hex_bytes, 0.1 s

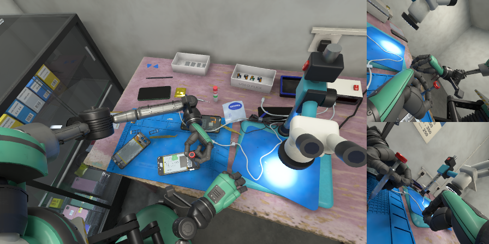R 61 645 171, 49 79 37, 56 -61 56, 0, tips 13 40 123, 21 48 125, 4 50 125, -12 51 122, -28 53 109. L -63 612 221, -45 15 -88, -89 -2 46, 0, tips 18 -38 106, 19 -54 107, 7 -45 63, -10 -43 56, -22 -41 51. Camera 694, -13 84 52, 99 15 0

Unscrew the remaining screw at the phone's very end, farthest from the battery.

800800800800800800FF78008008008008008008008008008008008008008008007F87FA801800800800FFF800800800800800800800800800800800800800800800
